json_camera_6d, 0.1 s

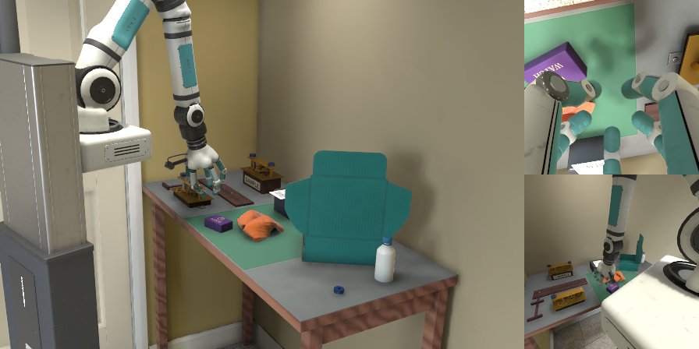R -165 42 1763, 19 86 47, 53 -49 69, 43, tips 0 -30 147, 28 -10 146, 17 24 147, -17 24 146, -28 -9 147. Camera 663, 2 -96 -29
{"arm": {"position": [-0.165, 0.042, 1.763], "rotation": [-0.829, -0.118, 0.547, 0.528, -0.490, 0.694], "gripper": 0.043, "thumb": [0.000, -0.030, 0.147], "index": [0.028, -0.010, 0.146], "middle": [0.017, 0.024, 0.147], "ring": [-0.017, 0.024, 0.146], "little": [-0.028, -0.009, 0.147]}}

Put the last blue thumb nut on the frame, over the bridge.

{"arm": {"position": [-0.140, 0.059, 1.712], "rotation": [-0.884, -0.052, 0.466, 0.441, -0.427, 0.789], "gripper": 0.044, "thumb": [0.000, -0.030, 0.146], "index": [0.029, -0.010, 0.146], "middle": [0.017, 0.025, 0.147], "ring": [-0.017, 0.024, 0.146], "little": [-0.028, -0.009, 0.147]}}
